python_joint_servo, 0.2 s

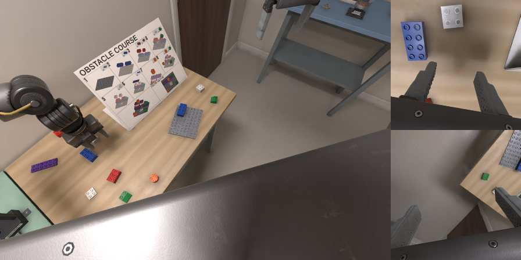R joints 132 43 -123 99 -84 28 139, 508 -378 392, 0 0 -100, 0 100 0, 110. L joints 77 41 -99 105 -72 -16 1, 485 273 76, 7 -4 -100, 49 -87 7, 56. Torso joints 868. Camera 113 -17 685, 46 -13 -88, -27 -96 0
right.servo_j([2.301, 0.759, -2.141, 1.735, -1.463, 0.496, 2.424])
right.gripper.move(0.110)
left.servo_j([1.348, 0.721, -1.723, 1.828, -1.250, -0.277, 0.021])
left.gripper.move(0.056)
torso.move(0.868)

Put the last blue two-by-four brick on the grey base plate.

right.servo_j([2.301, 0.759, -2.142, 1.734, -1.463, 0.495, 2.423])
left.servo_j([1.336, 0.818, -1.717, 1.811, -1.267, -0.236, 0.055])
